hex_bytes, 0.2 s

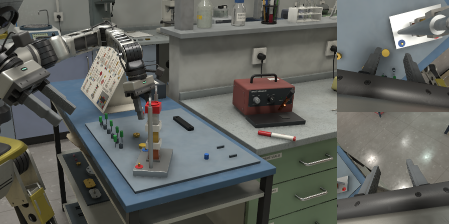R -207 263 711, 77 62 -14, -18 0 -98, 55. L -75 457 1231, 21 97 -13, -54 0 -84, 47. Base. Camera 607, 0 34 94, 100 0 0

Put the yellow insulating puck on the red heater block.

8008008008008008008076FC7A49B37EF67183391E800800800
